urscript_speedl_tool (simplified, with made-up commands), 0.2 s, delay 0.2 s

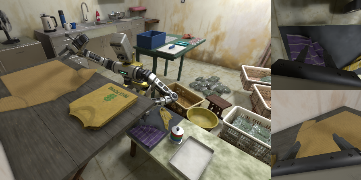R -544 363 978, -75 46 -48, -54 -1 84, 110. L 43 935 862, 0 100 0, 86 0 50, 50. Base. Camera 1003, -1 56 83, 100 2 0

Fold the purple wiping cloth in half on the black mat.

right: speedl(in_tool([0.000, 0.000, 0.000, 0.00, 0.00, 0.00]), a=5)
right: rq_move(0)
left: speedl(in_tool([-0.032, 0.032, 0.002, 0.01, 0.01, -1.30]), a=5)
left: rq_move(131)
set_base([0.000, 0.000, 0.00])
